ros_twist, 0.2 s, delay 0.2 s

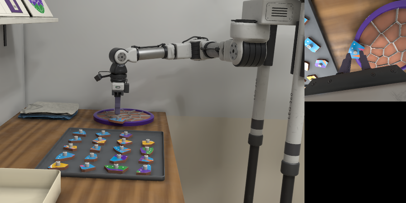R 679 -259 808, 0 1 -100, -5 -100 -1, 26. Base. Camera 730 1363 1184, -12 -97 -20, -99 11 4

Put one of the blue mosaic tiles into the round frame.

twist: {linear: {x: -0.001, y: 0.000, z: -0.050}, angular: {x: 0.02, y: -0.02, z: 0.00}}
gripper: {position: 0.026}
cmd_vel: {linear: {x: 0.000, y: 0.000}, angular: {z: 0.00}}
